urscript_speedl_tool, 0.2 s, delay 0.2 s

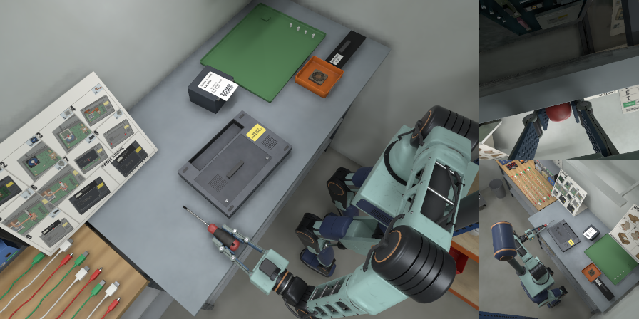R -40 866 191, -79 6 60, -61 0 -80, 31. Base. Camera 884, 0 89 45, 100 0 0

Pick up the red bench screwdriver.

speedl(in_tool([-0.101, -0.005, 0.003, 0.09, 0.05, 0.02]), a=5)
rq_move(214)
set_base([0.000, 0.000, 0.00])
